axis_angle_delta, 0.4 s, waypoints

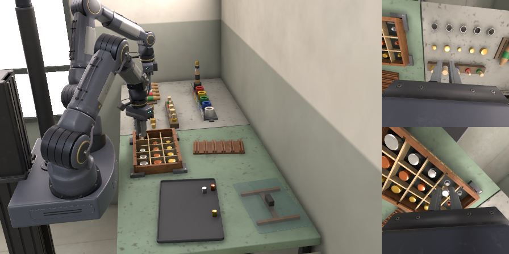R 274 253 84, 0 0 -100, -71 71 0, 18. L 323 518 185, 0 0 -100, 0 100 0, 14. Base. Camera 291 -1314 840, 11 90 -43, 99 -13 -3

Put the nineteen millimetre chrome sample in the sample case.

right position: -0.1 0.8 -0.9; rotation: 0.99 -0.16 -0.03 0.3; gripper: 0.0
left position: 0.0 0.0 0.0; rotation: 0.83 0.39 0.41 0.1
base: 0.0 0.0 0.0
